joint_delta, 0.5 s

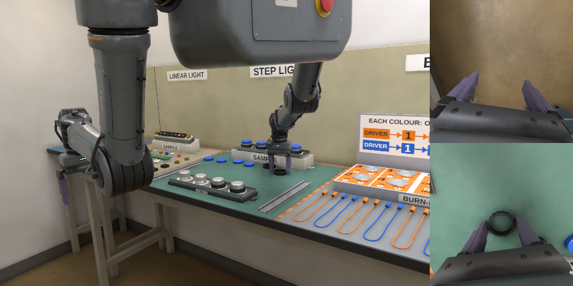R joints 28 22 33 40 -6 -75 32, 475 -600 21, 0 0 -100, 90 43 0, 62. L joints 12 -3 -2 91 -11 -104 13, 500 199 132, 0 0 -100, 0 100 0, 94. Torso joints 570. Base. Camera -436 466 450, 77 -61 -21, -63 -77 -6

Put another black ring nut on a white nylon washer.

R485489507553489464496488 B500500500
